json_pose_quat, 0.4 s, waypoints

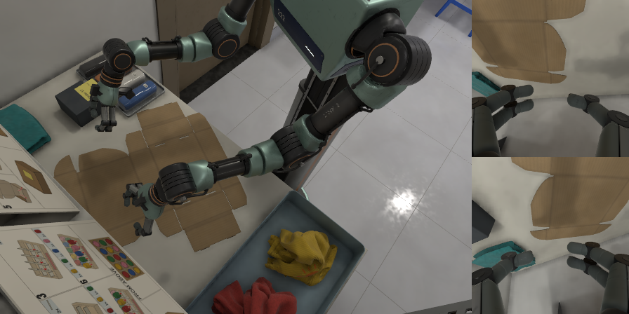R 641 -174 174, 49 21 -85, -10 98 18, 46, tips 0 -32 130, 12 31 131, -12 31 131. L 639 150 173, 48 -20 -85, 10 98 -17, 46, tips 0 32 130, 12 -31 131, -12 -31 131. Base. Camera 642 524 1080, -32 -40 -86, -89 45 12
{"right": {"position": [0.641, -0.174, 0.174], "rotation": [0.256, -0.027, 0.961, 0.100], "gripper": 0.046, "thumb": [0.000, -0.032, 0.130], "index": [0.012, 0.031, 0.131], "middle": [-0.012, 0.031, 0.131]}, "left": {"position": [0.639, 0.150, 0.173], "rotation": [0.255, 0.027, 0.962, -0.098], "gripper": 0.046, "thumb": [0.000, 0.032, 0.130], "index": [0.012, -0.031, 0.131], "middle": [-0.012, -0.031, 0.131]}, "base": [0.000, 0.000, 0.000]}

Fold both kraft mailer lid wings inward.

{"right": {"position": [0.656, -0.177, 0.057], "rotation": [0.257, -0.023, 0.961, 0.099]}, "left": {"position": [0.658, 0.147, 0.056], "rotation": [0.254, 0.031, 0.962, -0.099]}}
